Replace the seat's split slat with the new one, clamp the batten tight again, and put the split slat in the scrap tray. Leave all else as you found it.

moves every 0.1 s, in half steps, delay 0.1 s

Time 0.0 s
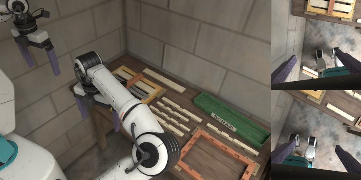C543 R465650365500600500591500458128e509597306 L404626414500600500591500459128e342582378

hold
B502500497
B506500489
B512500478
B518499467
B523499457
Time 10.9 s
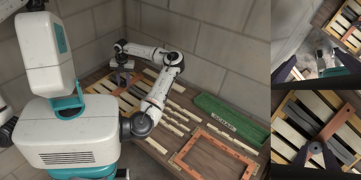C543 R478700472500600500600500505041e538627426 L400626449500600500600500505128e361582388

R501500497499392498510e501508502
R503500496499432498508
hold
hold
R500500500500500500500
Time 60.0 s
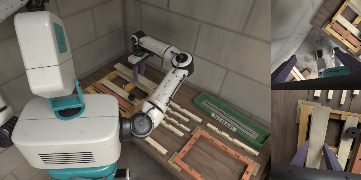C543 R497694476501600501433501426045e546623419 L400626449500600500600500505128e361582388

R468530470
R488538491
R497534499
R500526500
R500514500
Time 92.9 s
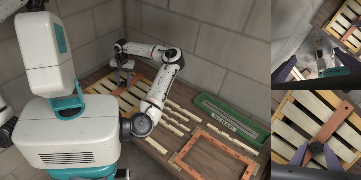C543 R478700472500600500400500499049e537623425 L400626449500600500600500505128e361582388

R500500500500382500500
R500500500500382500500
R500500500500382500500
R500500500500382500500
R500500500499382498500e500510504
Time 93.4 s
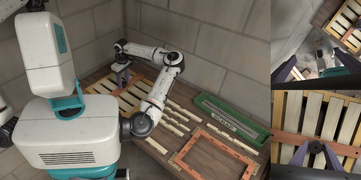C543 R478700472500600500457500410049e538627426 L400626449500600500600500505128e361582388

R500502500499382498500
R498500501500382500500
R500500500500382500500
R500500500500382500500e503508501
R500502500500382500500
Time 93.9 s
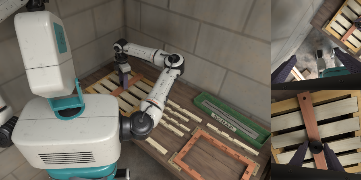C543 R478700472500600500563500422049e539630427 L400626449500600500600500505128e361582388

R500500500500382500500
R500500500499380498500
R500500500499388498460e500504500
R500500500500432500460
R500500500500476500460
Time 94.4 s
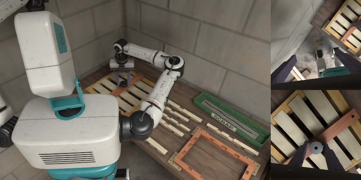C543 R478700472500600500599500516049e539633427 L400626449500600500600500505128e361582388

R500500500
hold
R500500500500502500490
R500500500500510500490
R500500500500550500490
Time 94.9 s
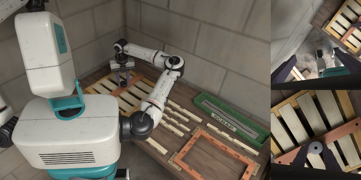C543 R478700472500600500598500519041e539633428 L400626449500600500600500505128e361582388

R500500500500594500500
R500500500500614500500
R500500500500618500500e500484496
R500500500500618500500
R500500500500618500500
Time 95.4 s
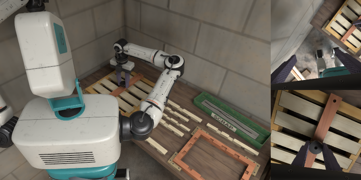C543 R478700472500600500575500434041e539630427 L400626449500600500600500505128e361582388

R500500500500618500500
R500500500500618500500
R500500500500620500500e495480496
R500500500500620500500
R500500500500618500500
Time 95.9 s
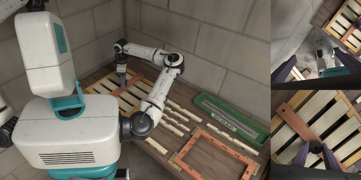C543 R478700472500600500473500404041e538626426 L400626449500600500600500505128e361582388

R500500500500618500500
R500500500500618500500
R500500500500618500500e494478494
R500500500500620500500
R500500500500620500500
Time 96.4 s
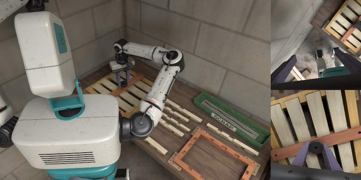C543 R478700472500600500402500482041e537622425 L400626449500600500600500505128e361582388

R500500500500618500500
R500500500500618500500
R500500500500618500500e490476494
R500500500500618500500
R500500500500618500500
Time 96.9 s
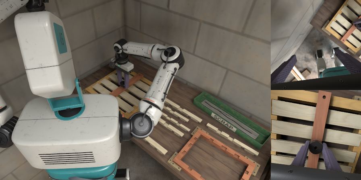C543 R478700472500600500441500581041e534617424 L400626449500600500600500505128e361582388

R500500500500618500500
R500500500500618500500
R500500500500612500510
R500500500500570500508e487480493
R500500500500524500500
